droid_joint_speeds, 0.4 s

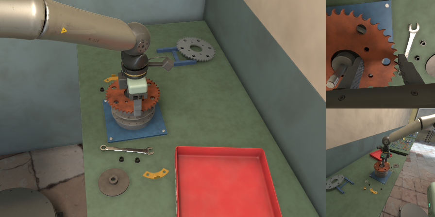R joints 40 43 51 97 -38 60 25, 576 -41 125, -1 0 -100, -1 -100 0, 57. Torso joints 535. Camera 487 -669 777, 18 66 -73, 97 -22 4

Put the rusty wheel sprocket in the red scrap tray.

[0.03, -0.08, 0.05, -0.04, 0.08, 0.10, -0.06, 0.58, 0.001]
